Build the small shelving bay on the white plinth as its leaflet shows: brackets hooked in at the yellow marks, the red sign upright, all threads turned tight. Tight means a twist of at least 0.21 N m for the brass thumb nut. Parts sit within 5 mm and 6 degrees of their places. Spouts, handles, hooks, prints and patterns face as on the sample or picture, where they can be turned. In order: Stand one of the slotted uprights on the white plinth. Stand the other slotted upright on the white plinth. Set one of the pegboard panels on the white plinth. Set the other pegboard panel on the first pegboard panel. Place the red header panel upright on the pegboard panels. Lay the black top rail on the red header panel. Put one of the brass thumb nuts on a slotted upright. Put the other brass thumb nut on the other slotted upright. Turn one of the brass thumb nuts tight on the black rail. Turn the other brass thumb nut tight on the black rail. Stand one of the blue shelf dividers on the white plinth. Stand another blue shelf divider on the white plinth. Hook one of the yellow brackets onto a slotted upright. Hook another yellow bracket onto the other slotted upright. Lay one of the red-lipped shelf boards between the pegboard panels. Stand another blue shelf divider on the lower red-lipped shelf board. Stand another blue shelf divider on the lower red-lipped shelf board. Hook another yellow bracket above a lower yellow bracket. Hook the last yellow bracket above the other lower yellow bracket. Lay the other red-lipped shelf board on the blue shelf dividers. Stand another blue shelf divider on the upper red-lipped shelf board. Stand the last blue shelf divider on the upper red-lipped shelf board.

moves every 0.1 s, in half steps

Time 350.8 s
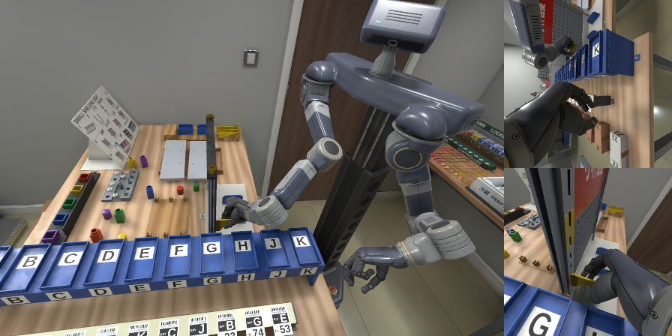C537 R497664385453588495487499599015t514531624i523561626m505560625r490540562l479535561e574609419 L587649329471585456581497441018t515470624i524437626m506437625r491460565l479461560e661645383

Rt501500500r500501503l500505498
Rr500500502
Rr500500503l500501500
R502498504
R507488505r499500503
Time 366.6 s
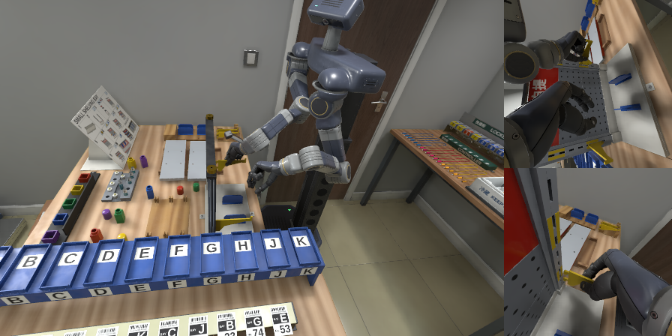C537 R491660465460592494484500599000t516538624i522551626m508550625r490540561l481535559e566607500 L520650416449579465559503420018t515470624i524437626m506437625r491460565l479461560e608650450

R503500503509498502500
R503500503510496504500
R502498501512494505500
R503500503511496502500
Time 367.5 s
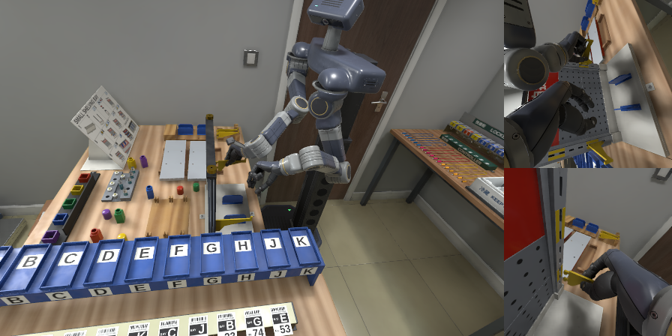C537 R491661465458591503480488597000t516538624i522551626m508550625r490540561l481535559e562607501 L520650416449579465559503420018t515470624i524437626m506437625r491460565l479461560e608650450

R497498503
R492500501502500501500
R489500501
R490498502
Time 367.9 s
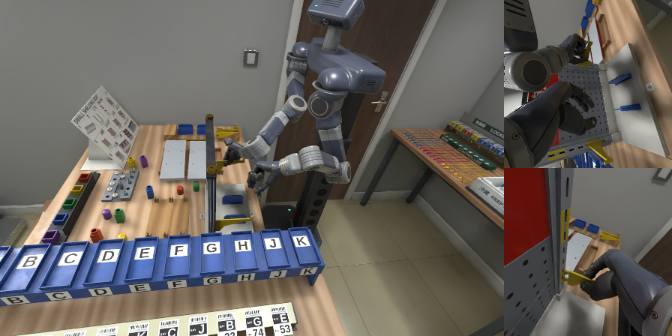C537 R489661465458591503480487597000t516538624i522551626m508550625r490540561l481535559e559607501 L520650416449579465559503420018t515470624i524437626m506437625r491460565l479461560e608650450

R492498501
R492498501
R492496501500498500500
R493496502
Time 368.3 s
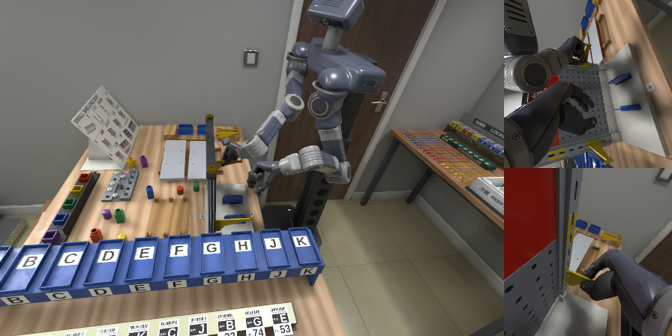C537 R486661465458591503480487597000t516538624i522551626m508550625r490540561l481535559e555606501 L520650416449579465559503420018t515470624i524437626m506437625r491460565l479461560e608650450

R497498503
hold
hold
R496498502
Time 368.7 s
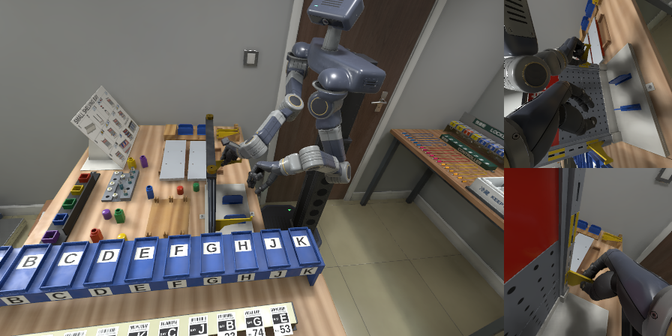C537 R486661465458591503480487597000t516538624i522551626m508550625r490540561l481535559e555606501 L520650416449579465559503420018t515470624i524437626m506437625r491460565l479461560e608650450

R490500502
R493504502
R497510503
R500512503
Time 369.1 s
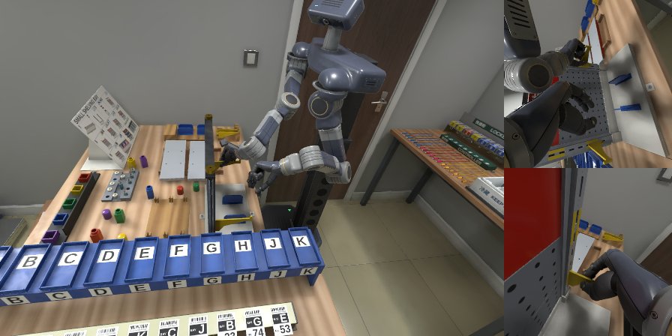C537 R485663465458591503480487597000t516538624i522551626m508550625r490540561l481535559e550605502 L520650416449579465559503420018t515470624i524437626m506437625r491460565l479461560e608650450

R502512504
hold
R502504504
hold
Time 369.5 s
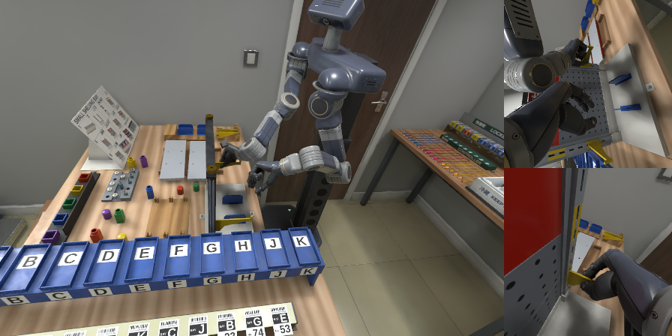C537 R485663464458590503480487597000t516538624i522551626m508550625r490540561l481535559e550605502 L520650416449579465559503420018t515470624i524437626m506437625r491460565l479461560e608650450

hold
Rt501519492i498490496m497491495l500500501
Rt500507498i499497499m499497499
Rt500499500i500501500m500501500l501500500
Rt500498500i500502500m501502500l501500500
Rt500497500i500505501m501503500
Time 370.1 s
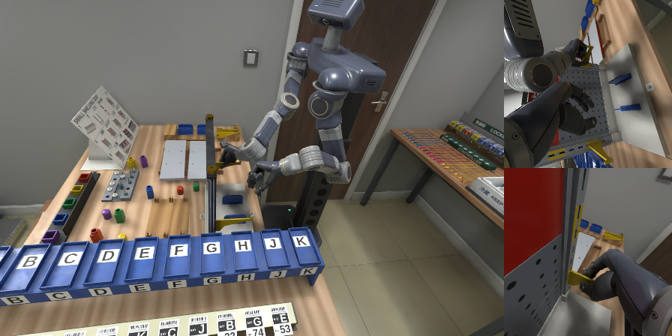C537 R485664464458591503480487597002t516535624i522553626m508552626r490540561l481535559e550605502 L520650416449579465559503420018t515470624i524437626m506437625r491460565l479461560e608650450

Rt500496499i500505500m501504499
Rt500491500i500511500m500512500r500500502l500501500
Rt499494501i501509500m500509500r500501503
Rt499499501i501506500m498506500r500501503l500501500
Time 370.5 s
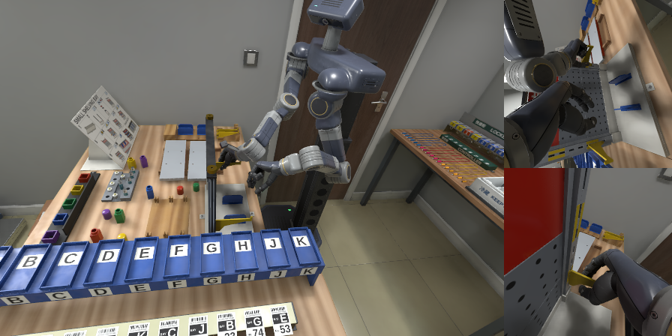C537 R485664465458591503480487597020t516528624i522563626m509563626r491540563l480536559e550605502 L520650416449579465559503420018t515470624i524437626m506437625r491460565l479461560e608650450

Ri501501499r500501503l500501500
Ri501499499r500500502
Rm499500500l500501500
R503496503r499500501l500501500
R509484505
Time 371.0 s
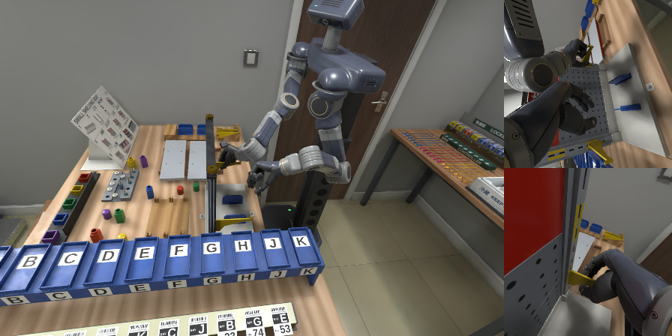C537 R485664465458591503480487597017t515531624i523563625m506563625r490540565l480537560e550605502 L520650416449579465559503420018t515470624i524437626m506437625r491460565l479461560e608650450

R518470507l500501500
R526460507r500500501l500501500
R529456506l500501500
R524460505l500501500e541490493
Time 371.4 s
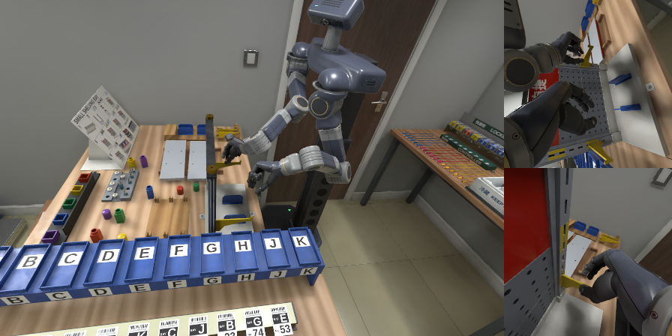C537 R490655465458591503479487597017t515531624i523563625m506563625r490541566l479538560e561606500 L520650416449579465559503420018t515470624i524437626m506437625r491460565l479461560e608650450

R519470506l500501500
R509482505
hold
R502498504
hold
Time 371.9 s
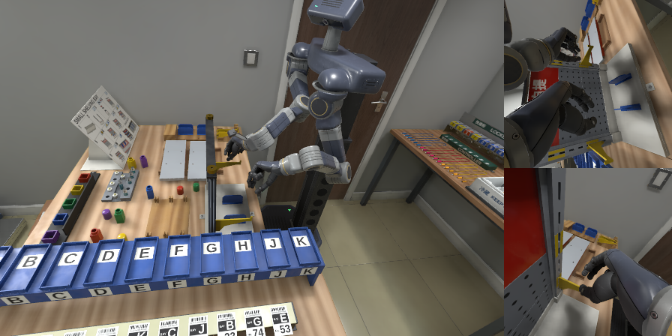C537 R491652466458591503480487597017t515531624i523563625m506563625r490541566l479539560e566605500 L520650416449579465559503419018t515470624i524437626m506437625r491460565l479461560e608650450

hold
Rt500496500i500504500m500504500
Rt500487500i500513500m500512500
Rt500480500i500520500m500520500
Rt500475500i500525500m500525500
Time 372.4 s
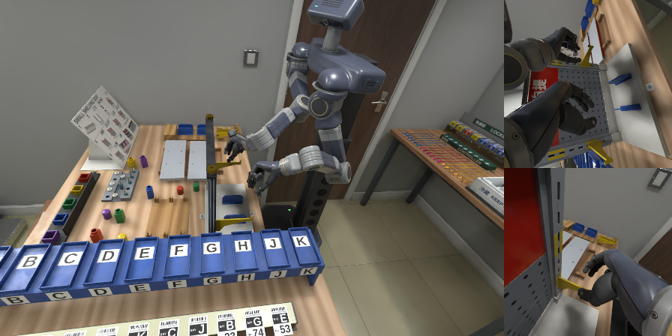C537 R492652466458591503480487597039t515520625i524574626m506574626r490541566l479539560e566605500 L520650416449579465559503420018t515470624i524437626m506437625r491460565l479461560e608650450

Rt500473500i500526500m500526500
Rt500476499i500523499m500524500
Rt500484498
hold
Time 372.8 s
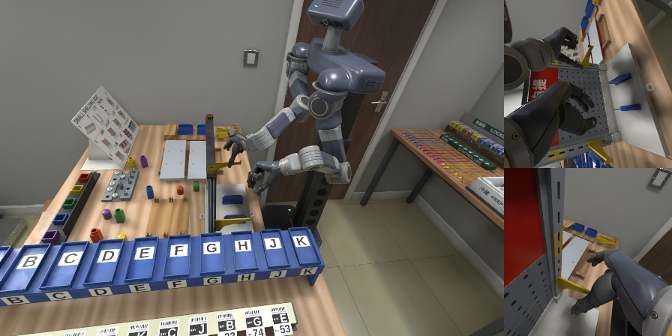C537 R492652466458591503480487597096t515490624i524604625m506604626r490541566l479539560e566605500 L520650416449579465559503420018t515470624i524437626m506437625r491460565l479461560e608650450

hold
R494496516497498500500t500505501i500493501m500496499 L499498507503494500500t500504500i500496500m500496500
R488492532496492502500t500511501i500486501m500488499 L495498512507488498500t500512500i500487500m500487500
R481490550493486502500t500512501i500486501m500489500 L491498516511482496500t500520500i500480500m500480500
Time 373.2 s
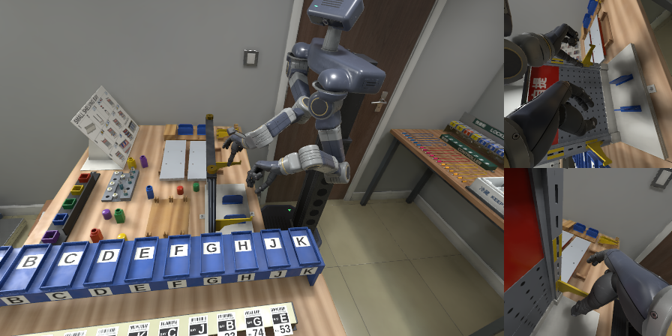C537 R490652469457590501477489597091t515493624i524598626m506601625r490541566l479539560e570607500 L519650417451580465563505422026t515474625i524433626m506432625r491460565l479461560e607651451

R475488563492482503500t500513500i500489500m500487500e562532517 L486498522514478496500t500525500i500475500m500476501
R471492573490480505500t500512500i500490500m500488500e558532521 L482500530515474495500t500527500i500477500m500474500
R470496575490480505500t500506500i500497500m500489500 L478502534518470494500m500482500
R469500573490480505500t500506500i500496500m500495500 L477502539518470494500i500491499
